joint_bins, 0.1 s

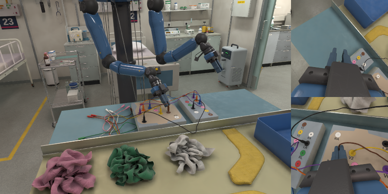R joints -51 11 79 -24 -50 36, 493 175 95, 65 29 -71, 40 -92 -1, 5. L joints 42 3 122 0 -88 0, 429 532 254, 44 40 -80, 67 -74 -1, 21. Torso joints 837. Base. Camera 1484 -136 630, -89 17 -42, 20 98 -3

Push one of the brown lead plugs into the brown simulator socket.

128 128 126 128 129 128 0 128 128 128 128 128 128 57 128 128 128 128
